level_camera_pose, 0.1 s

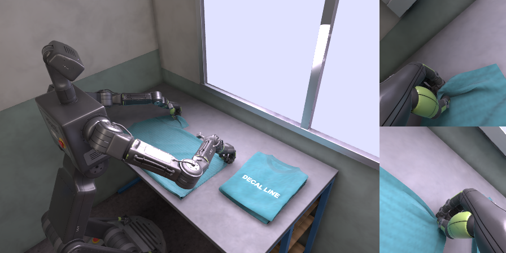R 102 1044 1085, -1 100 1, 74 0 68, 0, tips 17 50 121, 22 60 127, 3 54 126, -13 49 122, -28 51 109. L -164 1046 1497, 3 100 3, -73 4 -68, 7, tips 16 -40 122, 21 -60 124, 4 -63 124, -12 -61 122, -28 -62 110. Base. Camera 1061, -5 60 80, 100 7 0
R526761521499600501574500568000t500500500i500500500m500500500r500500500l500500500 L459762624503600503427504432007t500500500i500500500m500500500r500500500l500500500 B500500500

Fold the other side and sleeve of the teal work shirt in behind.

Rt499502500i498488496m501497499 L459762624503600502427504432002t500498500i500501500m500501500r500501500l500501500
